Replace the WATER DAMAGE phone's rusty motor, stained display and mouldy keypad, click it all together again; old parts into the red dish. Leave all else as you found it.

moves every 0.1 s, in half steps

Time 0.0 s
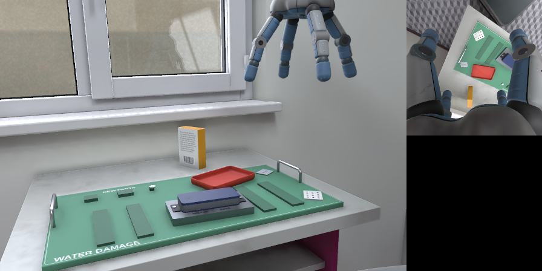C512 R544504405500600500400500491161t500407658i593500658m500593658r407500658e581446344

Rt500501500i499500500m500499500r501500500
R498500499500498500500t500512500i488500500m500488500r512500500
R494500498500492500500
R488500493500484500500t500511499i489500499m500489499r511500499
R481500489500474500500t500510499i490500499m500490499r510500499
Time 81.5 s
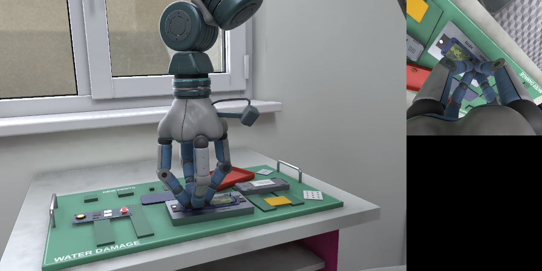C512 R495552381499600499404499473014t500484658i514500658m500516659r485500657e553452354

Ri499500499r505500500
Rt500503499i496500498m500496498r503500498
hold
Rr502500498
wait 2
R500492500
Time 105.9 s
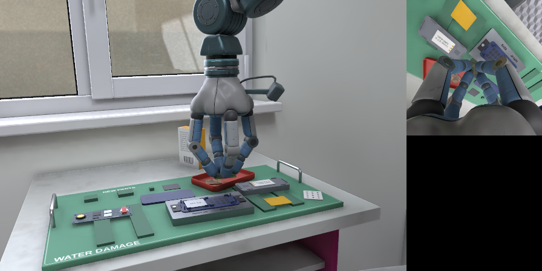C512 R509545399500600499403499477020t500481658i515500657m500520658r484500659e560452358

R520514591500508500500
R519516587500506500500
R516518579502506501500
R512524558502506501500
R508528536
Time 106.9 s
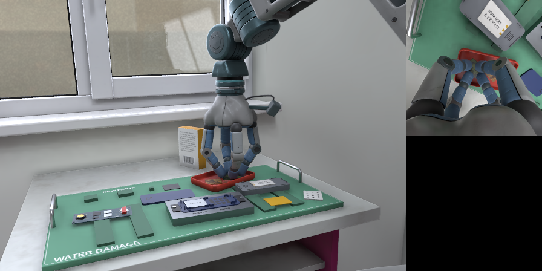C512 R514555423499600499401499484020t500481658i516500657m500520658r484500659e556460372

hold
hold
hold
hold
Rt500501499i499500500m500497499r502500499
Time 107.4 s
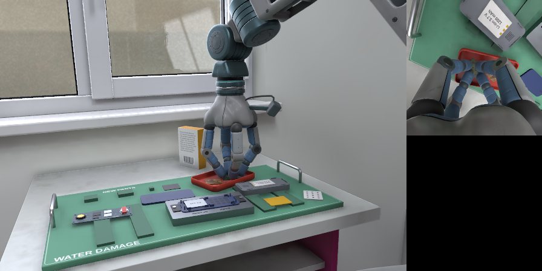C512 R514555423499600499401499484020t500481658i516500657m500520658r484500658e556460372

Rt500499499i503500500m500500499r497500499
Rt500497499i506500500m500502499r494500499
Rt500497500i507500500m500503499r493500499
Ri505500500
Rr497500500
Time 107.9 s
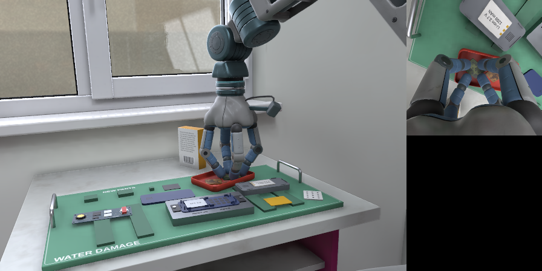C512 R514555423499600499401499484025t500478658i522500657m500522657r478500657e556460372

Rt500499500
hold
hold
hold
hold
hold
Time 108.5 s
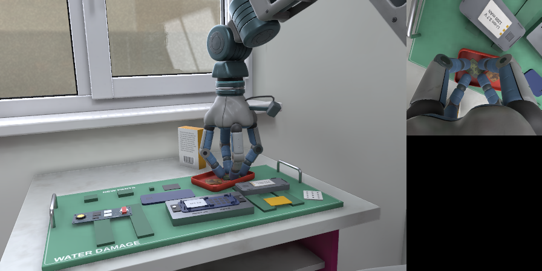C512 R514555423499600499401499484026t500477658i523500657m500522657r478500657e556460372

hold
R500490500
R500478500
R500468500
R503466497500502500500
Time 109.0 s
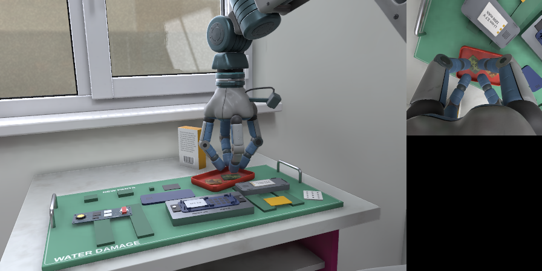C512 R514550423499600499401499484026t500477658i523500657m500522657r478500657e556459371

R523474482501508498500
R545484465500516500500
R564494451500522500500
R575502443498524499500
R577506437498526499500
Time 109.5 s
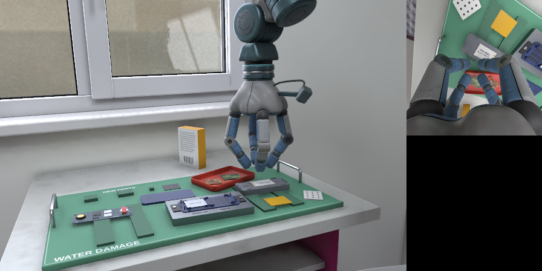C512 R529548411500600500400500501026t500477658i523500657m500522657r478500657e567453361

R579508438500526500500
R575510441498526499500
R569510447498524499500
R556512456498518499500
R543516466498514499500
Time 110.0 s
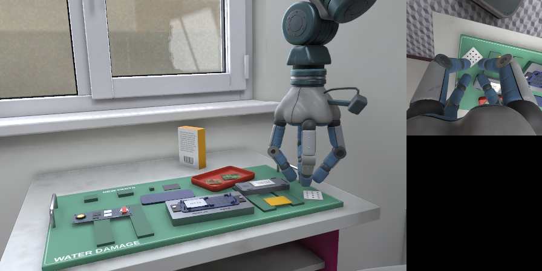C512 R546551397499600500403499522026t500477658i523500657m500522657r478500657e582448348

R524518480498508499500
R510516491500504500500
R503510497
hold
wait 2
R500506500
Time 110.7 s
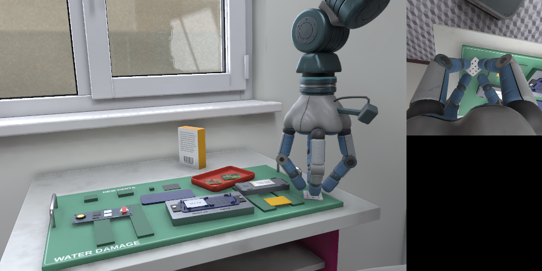C512 R549553395499600500403499525026t500477658i523500657m500522657r478500657e583448346

R498514499
R498514499
R500508500
R500504500
hold
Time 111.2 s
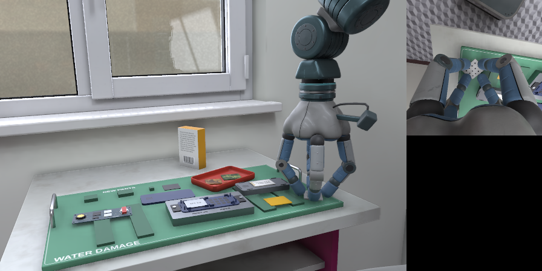C512 R549556395499600500403499525026t500477658i523500657m500522657r478500657e582448348

Rt500505500i495500500m500495500r504500500
hold
Rt500505500i495500500r504500500
Rt500505500i495500500m500495500r499500500
Rt500505500i501500500m500495500
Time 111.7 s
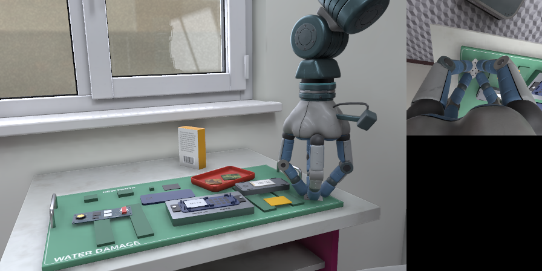C512 R549556395499600500403499525016t500483658i519500658m500517657r480500658e582448348

Rt500505500i501500500m500495500
Rt500501500i498500500m500499500r501500500
Rt500501499i496500499m500498499r502500500
hold
Rr502500499
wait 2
R502492501
R502480501
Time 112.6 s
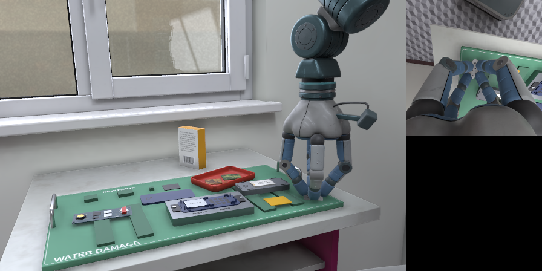C512 R549555395499600499403500525013t500485658i518500658m500516658r479500658e583448347

R499468502
R496464500500502500500
R478472495500514500500
R455482487498530499500
R435488485498544499500
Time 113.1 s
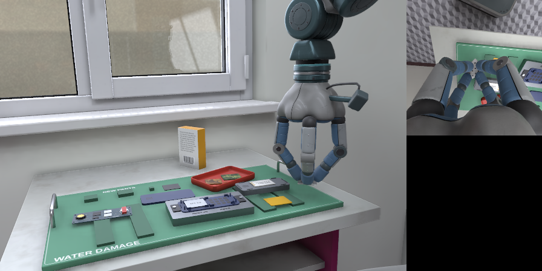C512 R544548394499600499407500536013t500485658i518500658m500516658r479500658e583447345

R427492482500550500500
R424496480500554500500
R422498479500554500500
R422498479500554500500
R424498480500554500500
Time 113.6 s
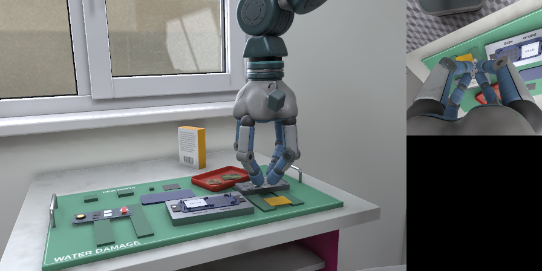C512 R523546389500600500435500576013t500485658i518500658m500516658r479500658e573447348

R427500482500552500500
R431502483499548502500e461512516
R444508484499540502500
R459510489499532502500
R472514494499518502500
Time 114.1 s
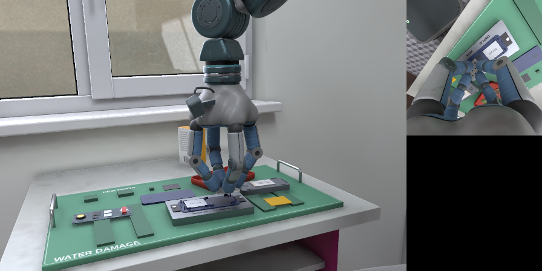C512 R507548384500600499470500596013t500485658i518500658m500516658r479500658e562450352

R488514497500508500500
R498508499
hold
hold
R500504500
